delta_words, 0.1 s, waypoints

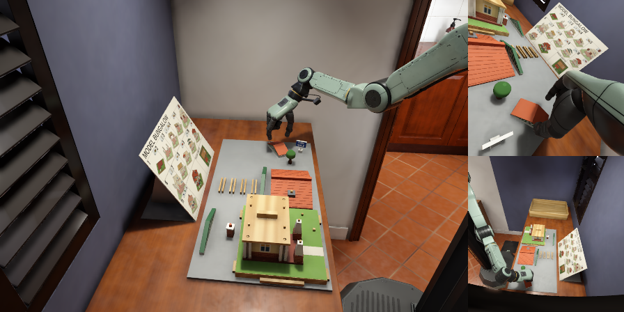R 183 722 1204, -2 100 -1, -94 -2 -35, 40, tips 19 16 149, 19 97 150, 8 52 89, -13 48 79. Base. Camera 809, -1 57 82, 100 1 0

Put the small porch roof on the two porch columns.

R left 2 down 42 away 1 tipaway 0 close 3t500503500i500497500m500500500r500500499 B501500500
